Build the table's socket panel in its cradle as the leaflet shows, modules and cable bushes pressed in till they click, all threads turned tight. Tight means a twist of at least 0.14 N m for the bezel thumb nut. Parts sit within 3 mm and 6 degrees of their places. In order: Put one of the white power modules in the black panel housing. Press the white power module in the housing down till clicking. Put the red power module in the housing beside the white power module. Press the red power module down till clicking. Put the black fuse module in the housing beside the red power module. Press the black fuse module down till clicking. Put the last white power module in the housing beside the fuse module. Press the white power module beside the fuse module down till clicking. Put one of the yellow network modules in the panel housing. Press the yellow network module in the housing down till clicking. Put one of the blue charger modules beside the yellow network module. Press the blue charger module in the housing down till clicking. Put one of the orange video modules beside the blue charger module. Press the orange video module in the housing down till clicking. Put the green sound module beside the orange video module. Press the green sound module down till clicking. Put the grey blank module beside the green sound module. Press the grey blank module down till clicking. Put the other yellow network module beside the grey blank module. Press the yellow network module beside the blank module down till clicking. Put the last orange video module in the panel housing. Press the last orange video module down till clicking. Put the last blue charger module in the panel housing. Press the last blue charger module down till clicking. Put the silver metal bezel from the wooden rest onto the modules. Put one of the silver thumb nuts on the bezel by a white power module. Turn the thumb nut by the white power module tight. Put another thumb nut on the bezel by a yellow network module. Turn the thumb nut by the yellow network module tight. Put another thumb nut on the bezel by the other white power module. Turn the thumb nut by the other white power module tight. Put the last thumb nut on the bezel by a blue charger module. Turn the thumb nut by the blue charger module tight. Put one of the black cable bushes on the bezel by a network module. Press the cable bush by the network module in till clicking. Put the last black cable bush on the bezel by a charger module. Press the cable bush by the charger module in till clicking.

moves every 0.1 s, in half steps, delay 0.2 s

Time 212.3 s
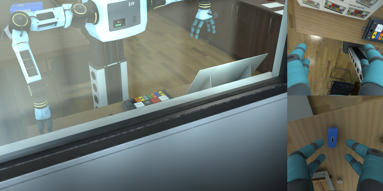C531 R378725561500600501483499598043t519470631i519529631m481530631r481470632e360613610 L575655683500600500419500442112t519566631i519434631m481434631r481566631e568617757

hold
hold
R500498503
R500500503t500506500i500495500m500495500r500506500
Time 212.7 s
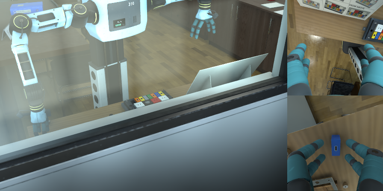C531 R377725561500600501484499599043t519470631i519529631m481530631r481470632e360614610 L575655683500600500419500442112t519566631i519434631m481434631r481566631e569617757

R502510504
R502522504498500499500t500506500i500495500m500495500r500506500
R502526504t500506500i500495500m500495500r500506500
R500522503t500506500i500495500m500495500r500506500
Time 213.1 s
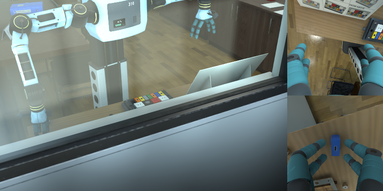C531 R378728561500600500484500599032t519476631i519525631m481525631r481476632e361615609 L575655683500600500419500442112t519566631i519434631m481434631r481566631e569617757

R500514503t500506500i500495500m500495500r500506500
Rt500506500i500495500m500495500r500506500
Rt500506500i500495500m500495500r500506500
Rt500506500i500495500m500495500r500506500
